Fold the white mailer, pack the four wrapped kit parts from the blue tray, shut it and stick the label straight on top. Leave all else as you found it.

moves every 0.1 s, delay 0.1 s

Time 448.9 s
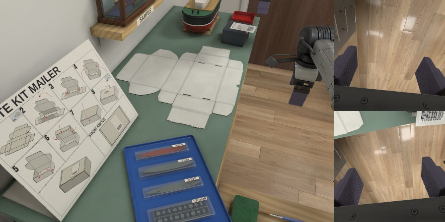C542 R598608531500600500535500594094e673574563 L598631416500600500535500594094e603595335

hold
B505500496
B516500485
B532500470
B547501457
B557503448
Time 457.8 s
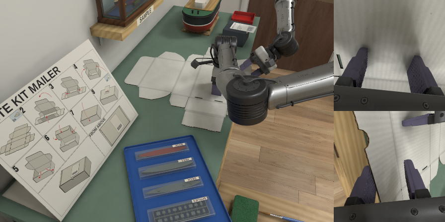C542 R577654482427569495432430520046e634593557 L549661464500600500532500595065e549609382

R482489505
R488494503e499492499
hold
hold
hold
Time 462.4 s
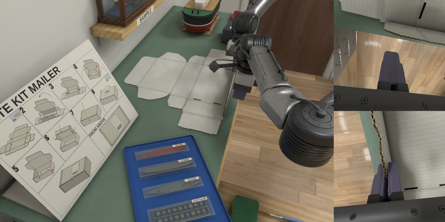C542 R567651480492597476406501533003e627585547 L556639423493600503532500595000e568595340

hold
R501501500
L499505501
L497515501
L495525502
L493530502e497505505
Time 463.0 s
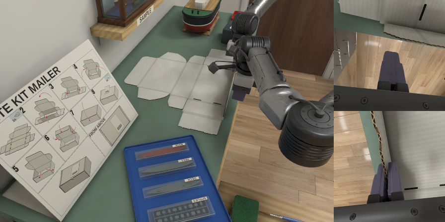C542 R567651480492597476405501532003e627585547 L556642423494600503532499595000e567596341

L487528504500501500500
L476516507
L469507512
L468501522
L474500533
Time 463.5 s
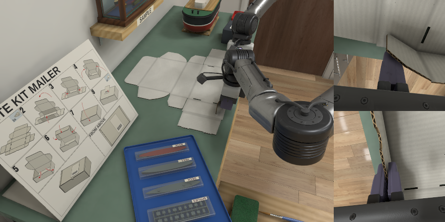C542 R567651480492597476406501533003e627585547 L547652426494600503533499594000e564599345

L486499544
L500500546e478505541
L514500541
L521499531
L520497519
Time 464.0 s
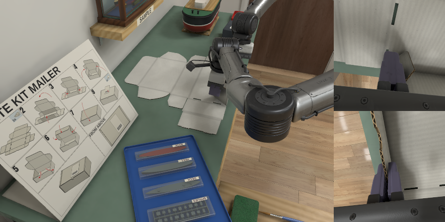C542 R567651480492597476406501533003e627585547 L542652446494600503533500594000e554602363

L512491508
L501479500
L492470496
R500500500 L484470493502500499500
R500499500498500500500 L475477490505500497500
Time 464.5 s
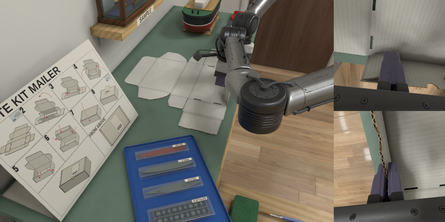C542 R567651480492597476406501533003e627585547 L546645450493600503533500594000e552600367

R500497501496500500500 L464487484508500495500
R501496501495500501500 L456493481511500494500
R501495502495500501500 L452495479512500494500
R501495502495500501500 L451495479512501494500
R500496501495500501500 L450495479512501494500
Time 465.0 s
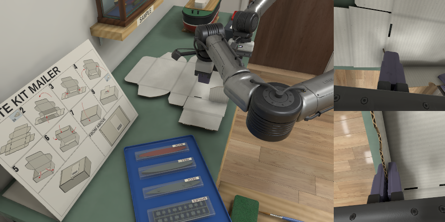C542 R568649481491595471405501532003e628586549 L528637443502598517532483593000e556598358

R500496501495500501500 L452496480512500494500e501500498
R501496501495500501500 L457499481512500494500e500500500
R501496502495500501500 L466505484512500495500
R501496502495500501500 L479518488514500495500
R501496502495500501500 L489526492515500495500
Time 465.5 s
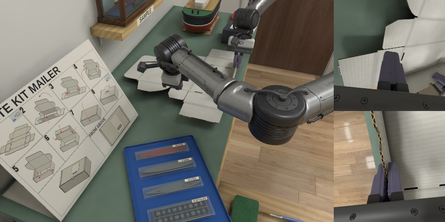C542 R568647481489593465405501533003e631587553 L505637433513592538530460587000e556599357

R501497501495500501500 L496527494513500495500
R501498501 L498520497510500497500
L499511498
hold
hold
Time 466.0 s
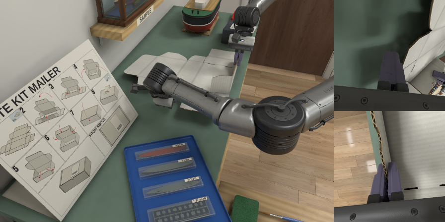C542 R568645482488591461405501532003e632588555 L502647430519581555527442577000e558605355

hold
hold
R500500499498500500500 L504507504500499499500
L508514509500499498500
L511513518
L510505524499500499500
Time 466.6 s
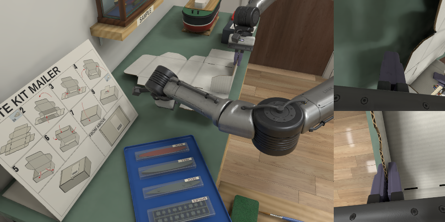C542 R568645482487591461405501532003e632588555 L504651433520581555525442577000e558606355

R500502499499500499500 L506493521497500501500
R499504498501500499500 L504485515494500502500
R499507496504500498500 L503486514488501505500
R498509494506500497500 L505494518481501507500
R498509495507500497500e490494485 L506501522476501509500e486489529
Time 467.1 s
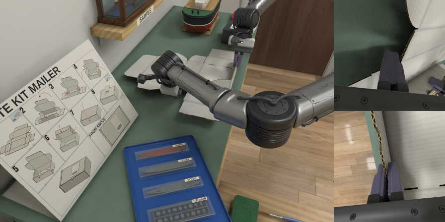C542 R568647481489593466406501533003e631587554 L507647442516588544528453584000e555605360

R498508496506499498500e492495487 L506506522474500509500e485489535
R499506497504499499500e494498491 L507509525475500509500
R500506498503499499500e496501494 L509513529478500508500
R500503498501499499500e498502497 L511519531485501506500
Re499503499 L510524529491500503500
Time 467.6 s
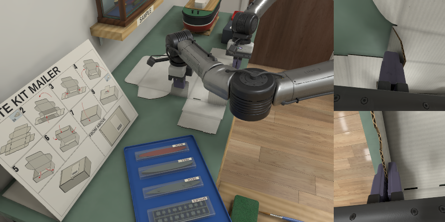C542 R567651480492597476406501534003e627585547 L511651455502600505532494594000e549601378

L506522520496500502500
L499514512
L487499509501500503500
L476487509502500506500
L467477505504500509500
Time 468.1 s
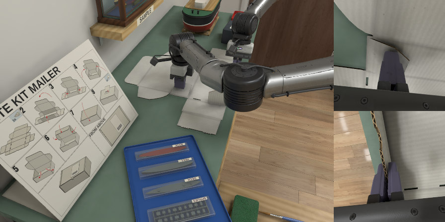C542 R567651480492597475406501533003e627585547 L510657463497600501533500594000e547603389

L463476497504500510500
L469480487503500508500
L480488480502500506500
L497494478501500504500
L512495482501500503500
